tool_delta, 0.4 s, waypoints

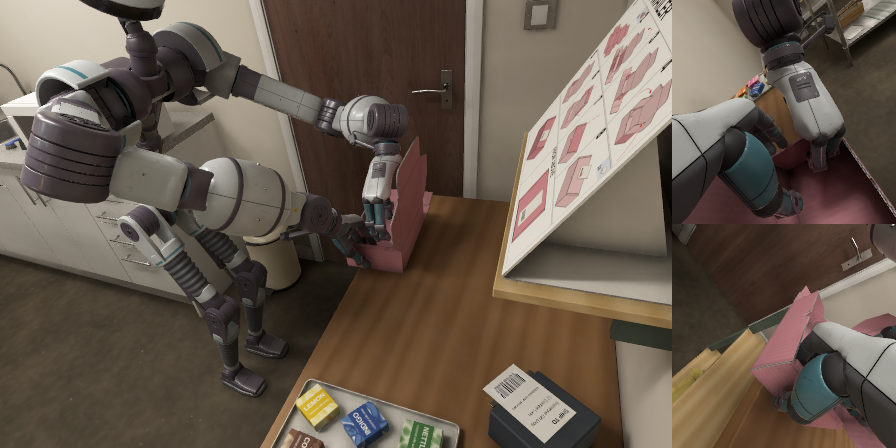R -35 710 826, 38 90 -21, 37 6 93, 3, tips 21 46 152, 29 69 153, 5 69 153. L 21 625 858, 10 99 -4, 33 0 94, 69, tips 21 -14 153, 29 -103 155, 6 -103 154. Base. Camera 1576, -9 58 81, 99 16 0

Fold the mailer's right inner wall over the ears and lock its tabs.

R501500502500499499497t504532486i500482492m502489494 L499496506500499504501t500500500i500500500m500500500 B500500500
